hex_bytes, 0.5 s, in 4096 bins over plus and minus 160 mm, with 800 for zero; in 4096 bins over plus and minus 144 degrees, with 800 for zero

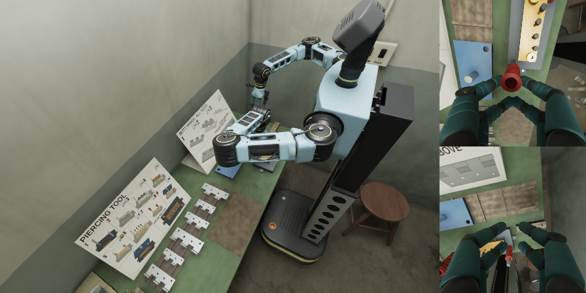R 164 781 971, 0 100 0, 65 0 76, 18, tips 18 -17 131, 19 17 131, -19 17 131, -19 -16 131. L 129 831 706, 0 100 0, 90 0 -43, 21, tips 18 17 130, 19 -21 131, -19 -5 127, -19 5 126. Base. Camera 1002, -6 75 66, 100 8 0

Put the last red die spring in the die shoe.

800800800800800800D7480080080080080080080080080080080080080680CB08803805800F28800800800800800800800800800800800800800800800
